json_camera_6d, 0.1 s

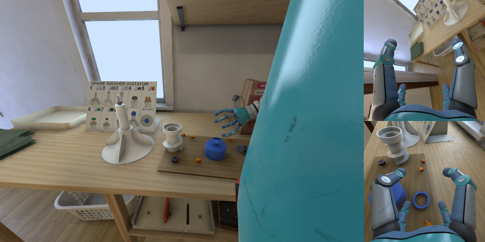R 185 15 579, -82 39 43, 55 27 79, 95, tips 0 -54 124, 54 0 124, 0 54 124, -54 0 124. L -396 -21 -160, -29 8 95, 96 3 29, 126, tips 0 73 123, 73 0 123, 0 -73 123, -73 0 123. Base. Head -57 26. Camera 369, 0 -90 -43
{"right": {"position": [0.185, 0.015, 0.579], "rotation": [-0.190, -0.882, 0.432, 0.545, 0.271, 0.793], "gripper": 0.095, "thumb": [0.000, -0.054, 0.124], "index": [0.054, 0.000, 0.124], "middle": [0.000, 0.054, 0.124], "ring": [-0.054, 0.000, 0.124]}, "left": {"position": [-0.396, -0.021, -0.160], "rotation": [0.006, -0.997, 0.081, 0.956, 0.029, 0.290], "gripper": 0.126, "thumb": [0.000, 0.073, 0.123], "index": [0.073, 0.000, 0.123], "middle": [0.000, -0.073, 0.123], "ring": [-0.073, 0.000, 0.123]}, "base": [0.000, 0.000, 0.000], "head": [-0.987, 0.449]}

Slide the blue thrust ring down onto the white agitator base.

{"right": {"position": [0.171, 0.043, 0.593], "rotation": [-0.184, -0.882, 0.433, 0.551, 0.273, 0.789], "gripper": 0.096, "thumb": [0.000, -0.054, 0.124], "index": [0.055, 0.000, 0.124], "middle": [0.000, 0.055, 0.124], "ring": [-0.055, 0.000, 0.124]}, "left": {"position": [-0.396, -0.021, -0.160], "rotation": [0.006, -0.997, 0.081, 0.956, 0.029, 0.291], "gripper": 0.126, "thumb": [0.000, 0.073, 0.123], "index": [0.073, 0.000, 0.123], "middle": [0.000, -0.073, 0.123], "ring": [-0.073, 0.000, 0.123]}, "base": [0.000, 0.000, 0.000], "head": [-0.987, 0.449]}
